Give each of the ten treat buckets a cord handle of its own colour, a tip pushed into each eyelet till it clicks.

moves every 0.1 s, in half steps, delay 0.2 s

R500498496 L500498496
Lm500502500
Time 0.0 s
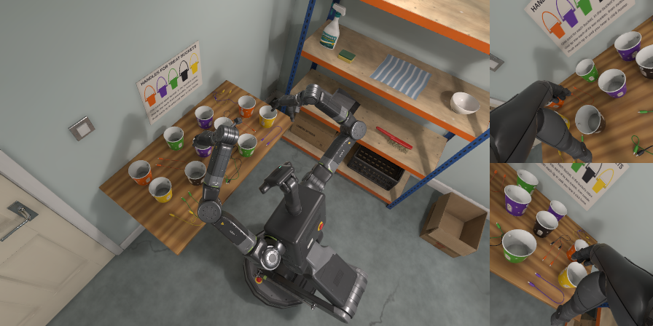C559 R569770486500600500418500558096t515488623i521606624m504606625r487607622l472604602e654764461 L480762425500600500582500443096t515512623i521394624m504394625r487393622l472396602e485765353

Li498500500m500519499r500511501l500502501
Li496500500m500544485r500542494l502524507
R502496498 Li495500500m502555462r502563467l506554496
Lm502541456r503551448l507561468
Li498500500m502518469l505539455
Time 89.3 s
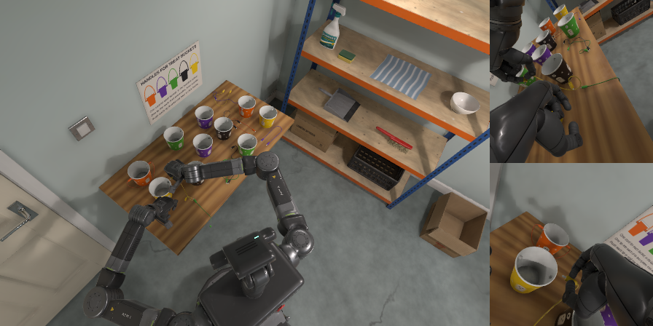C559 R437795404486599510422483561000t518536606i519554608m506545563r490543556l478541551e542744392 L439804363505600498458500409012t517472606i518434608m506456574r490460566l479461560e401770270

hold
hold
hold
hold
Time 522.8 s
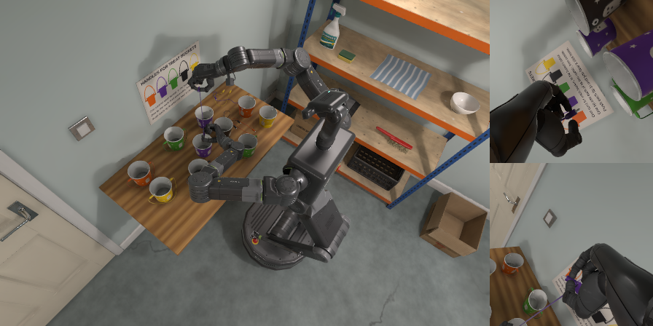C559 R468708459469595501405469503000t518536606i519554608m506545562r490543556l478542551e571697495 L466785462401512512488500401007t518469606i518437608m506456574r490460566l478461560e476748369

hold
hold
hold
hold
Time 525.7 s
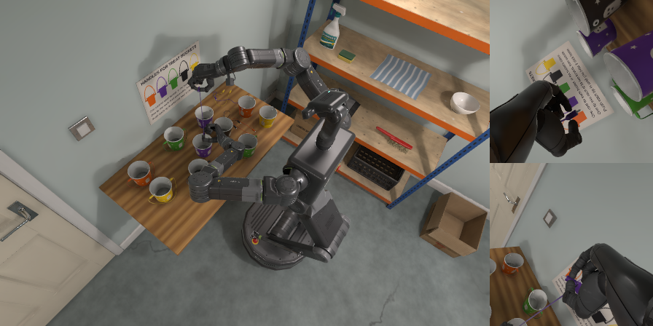C559 R468708459469595501405469503000t518536606i519554608m506545562r490543556l478542551e571697495 L467785462401512512488500401007t518469606i518437608m506456574r490460566l478461560e476748369

hold
hold
hold
hold
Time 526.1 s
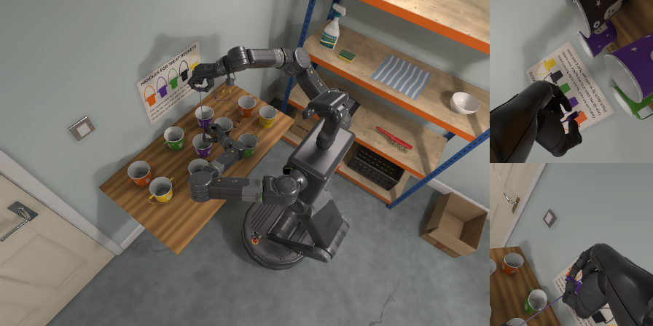C559 R468708459469595501405469503000t518536606i519554608m506545562r490543556l478542551e571697495 L467785463401512512488500401007t518469606i518437608m506456574r490460566l478461560e477749370

L504496502
hold
hold
L504498500
hold
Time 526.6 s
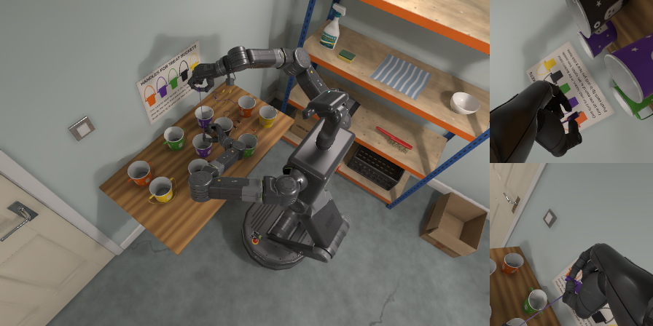C559 R468708459469595501405469503000t518536606i519554608m506545562r490543556l478542551e571697495 L468785463401512512488500401007t518469606i518437608m506456574r490460566l478461560e477749370

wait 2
Lt500498500i500503500
Lt500495500i501505500
Li501505500
Li501505500
Li500505500
Lt500499500i500505500
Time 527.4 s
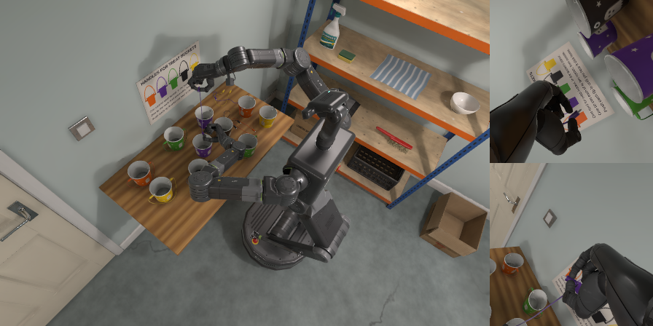C559 R468708459469595501405469503000t518536606i519554608m506545562r490543556l478542551e571697495 L468785463401512512488500401001t518465606i519441608m506456574r490460566l478461560e477749370

Lt500498500i500505499
Lt500497500
Lt500497500
Lt500496500i500501500
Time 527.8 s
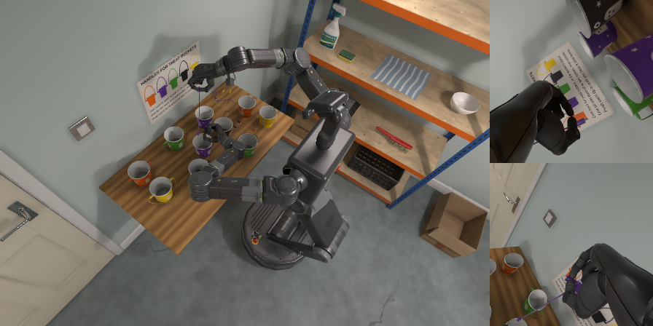C559 R468708459469595501405469503000t518536606i519554608m506545562r490543556l478542551e571697495 L468785463401512512488500401000t518463606i519447608m506456574r490460566l478461560e477749370

Lt500496500
Lt500500499i500501499
Lt500497498i501505498m500500498r500500498l501499498
Li501505497m500500497r500500497
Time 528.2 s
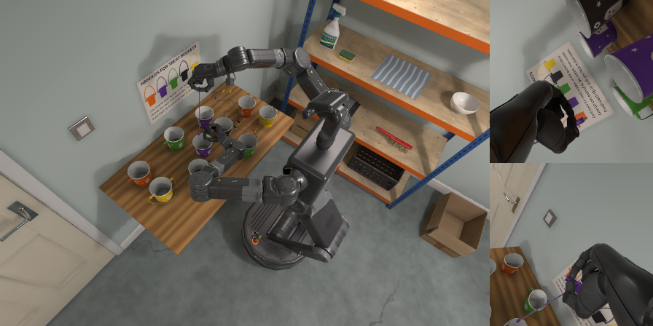C559 R468708459469595501405469503000t518536606i519554608m506545562r490543556l478542551e571697495 L468785463401512512488500401000t518460607i519448608m506456574r490460566l478461560e477749370

Lm500500497r500500497l501499497
Lt501496498m500500497r500500497
Lm500500497r500500497l500500498
Lm500500497r500500497l500500498
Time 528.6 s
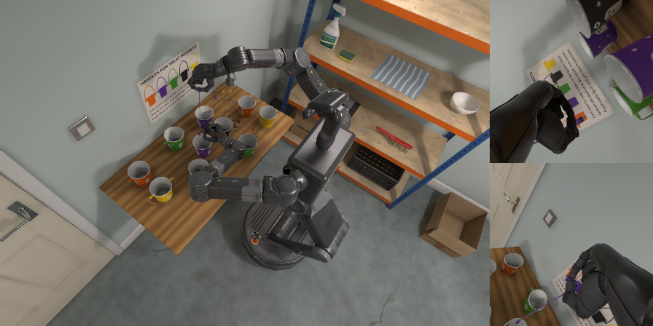C559 R468708459469595501405469503000t518536606i519554608m506545562r490543556l478542551e571697495 L468785463401512512488500401000t517460606i519449607m507456571r490460564l479460557e477749370

Lm500500497r500500497l500500498
Lm500500497l500499498
Lm500500497r500499498l500499498
Lm500499498l500499498
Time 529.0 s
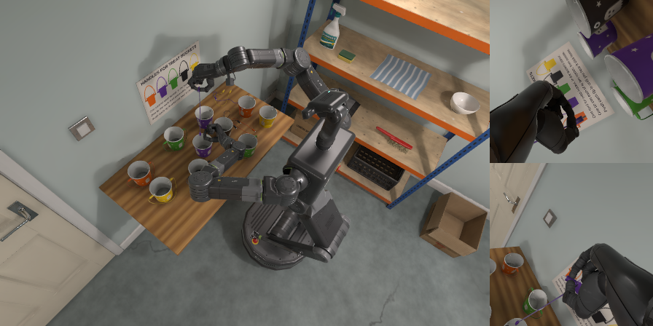C559 R468708459469595501405469503000t518536606i519554608m506545562r490543556l478542551e571697495 L468785463401512512488500401000t518460606i519449607m507456568r490460560l479460555e477749370

hold
Lr499499499
hold
Lr499499499
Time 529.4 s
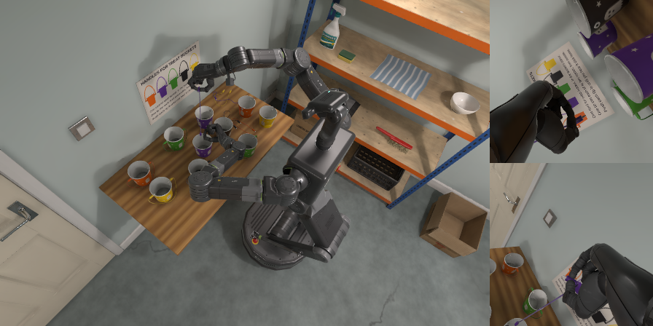C559 R468708459469595501405469503000t518536606i519554608m506545562r490543556l478542551e571697495 L468785463401512512488500401000t518460606i519449607m507455565r490459558l478459552e477749370

Lr500499499
hold
hold
L508496500
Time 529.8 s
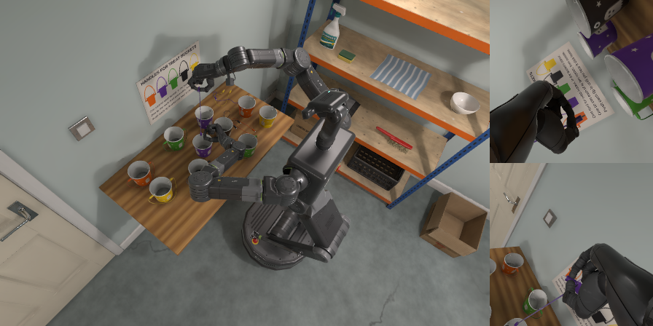C559 R468708459469595501405469503000t518536606i519554608m506545562r490543556l478542551e571697495 L468785463401512512488500401000t518460606i519449607m507455565r490458557l478459552e477749370

L514496500
L522496498
L526496498
L524494498
